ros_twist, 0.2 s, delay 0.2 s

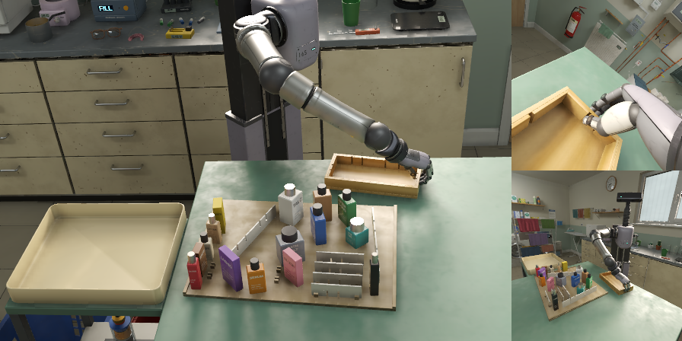R 598 -56 35, -9 25 -96, 76 64 9, 3, tips 14 31 104, 17 47 105, 5 46 105, -10 45 102. Base. Camera 1489 -1272 1102, -66 50 -57, 65 76 -8

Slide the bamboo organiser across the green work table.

twist: {linear: {x: 0.004, y: 0.002, z: 0.000}, angular: {x: 0.00, y: 0.03, z: -0.03}}
gripper: {position: 0.000}
thumb: {thumb_x: 0.000, thumb_y: 0.000, thumb_z: 0.000}
index: {index_x: 0.000, index_y: 0.000, index_z: 0.000}
middle: {middle_x: 0.000, middle_y: 0.000, middle_z: 0.000}
ring: {ring_x: 0.000, ring_y: 0.000, ring_z: 0.000}
cmd_vel: {linear: {x: 0.000, y: 0.000}, angular: {z: 0.00}}
